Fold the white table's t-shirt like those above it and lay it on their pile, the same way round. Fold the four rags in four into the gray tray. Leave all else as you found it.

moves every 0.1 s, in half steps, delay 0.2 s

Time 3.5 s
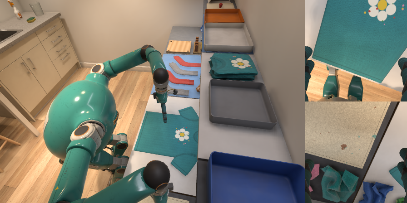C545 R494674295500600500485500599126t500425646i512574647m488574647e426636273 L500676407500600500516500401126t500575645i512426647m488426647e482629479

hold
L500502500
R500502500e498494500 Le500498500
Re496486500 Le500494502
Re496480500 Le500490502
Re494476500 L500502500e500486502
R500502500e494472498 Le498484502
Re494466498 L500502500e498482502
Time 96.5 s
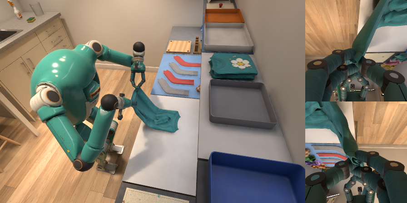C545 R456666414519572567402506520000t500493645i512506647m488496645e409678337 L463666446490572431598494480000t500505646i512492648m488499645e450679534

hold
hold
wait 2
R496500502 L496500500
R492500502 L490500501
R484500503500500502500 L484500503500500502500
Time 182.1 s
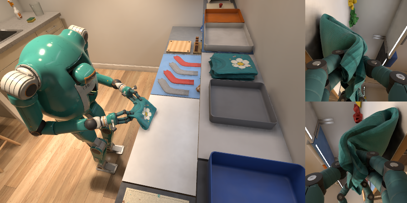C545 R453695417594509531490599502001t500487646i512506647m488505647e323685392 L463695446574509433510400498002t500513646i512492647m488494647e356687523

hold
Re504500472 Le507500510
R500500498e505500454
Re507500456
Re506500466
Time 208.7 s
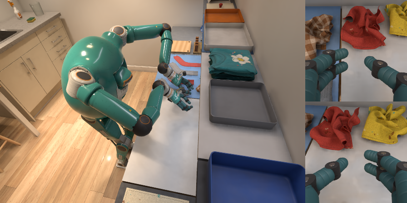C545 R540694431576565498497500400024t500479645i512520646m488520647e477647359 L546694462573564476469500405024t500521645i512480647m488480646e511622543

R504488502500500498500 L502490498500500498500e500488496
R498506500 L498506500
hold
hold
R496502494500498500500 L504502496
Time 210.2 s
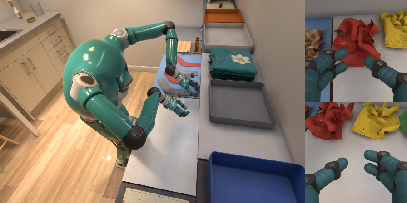C545 R532691417574567507510499400024t500479645i512520646m488520647e470643341 L559692453572563472464500407024t500521645i512480647m488480646e516618534

R470496458500488506500 L536502472500506500500
R470494460500488506500 L536502470500506500500
R472494460500488506500 L538506470500506502500
R472494460500488506500e454456465 L536512470500506502500
R472492462500486506500 L536514470
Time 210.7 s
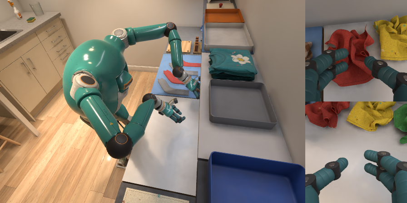C545 R524690406569571514521499402024t500479645i512520646m488520647e458634329 L569693445571563468459501409024t500521645i512480647m488480646e517617527

R472492462498486506500 L536518470500504500500
R472492462498486506500 L536520470500506500500
R474492464500488506500 L532520472500506502500e504510462
R476492471500488506500 L527518476500504502500
R481494477500492504500 L523514481500504500500
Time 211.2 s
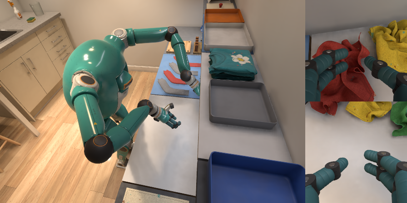C545 R516688396563575521533499406024t500479645i512520646m488520647e445623320 L579697437568564465454500411024t500521645i512480647m488480646e519621519

R487496485500494502500 L515512487
R492500494 L506506492
hold
hold
hold
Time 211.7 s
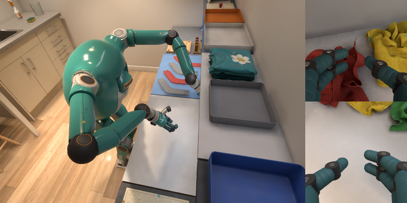C545 R512686391559576526540500408024t500479645i512520646m488520647e437617317 L584700432567564463452500412024t500521645i512480647m488480646e519623512

L504504500
L506508496
L510512493502500502500
L513516489
L517518489502498502500
L519522489
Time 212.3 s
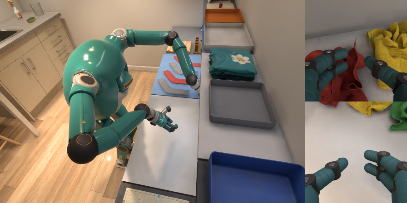C545 R512687391559576526539500408024t500479645i512520646m488520647e437617317 L585702432567565463452500412024t500521645i512480647m488480646e519624511

L521520487502498502500
L519522487502498504500
L519520489
L521520491
L519520491
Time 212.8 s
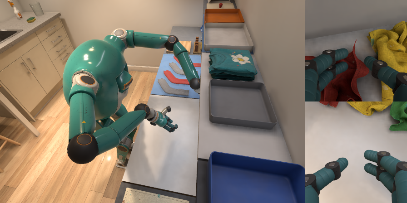C545 R512687391559576526539500408024t500479645i512520646m488520647e437617317 L590707428566567465453500412024t500521645i512480647m488480646e519628502

L517518491
L512514493
L508508496
L504504498
hold
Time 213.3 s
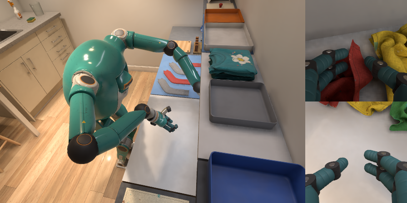C545 R512687391559576526539500408024t500479645i512520646m488520647e437617317 L595712426565567466453500412024t500521645i512480647m488480646e517633496

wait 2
Lt500495500i500505500m500505500
hold
Li500506500m500505500
Lt500495500i500506500m500505500
Li500506500m500505500
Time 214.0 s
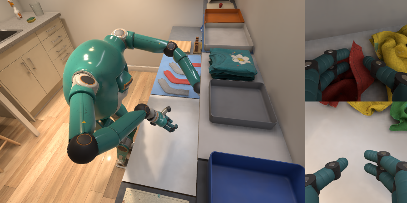C545 R512687391559576526539500408024t500479645i512520646m488520647e437617317 L595713426565567466453500412018t500518645i512483647m488483647e517634495

Lt500496500i500506500m500505500
Lt500495500i500506500m500505500
Li500506500m500505500
Lt500495500i500506500m500505500
Lt500495500i500506499m500505500
